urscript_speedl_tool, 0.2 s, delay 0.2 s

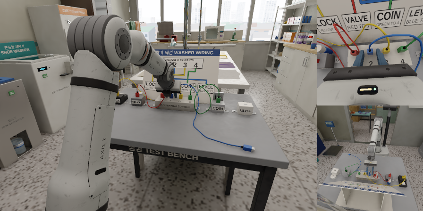R 55 309 836, 18 71 68, 97 0 -26, 36. Camera 373, -1 40 92, 100 3 0

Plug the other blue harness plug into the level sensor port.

speedl(in_tool([0.013, 0.010, -0.139, 0.00, -0.10, -0.19]), a=5)
rq_move(172)
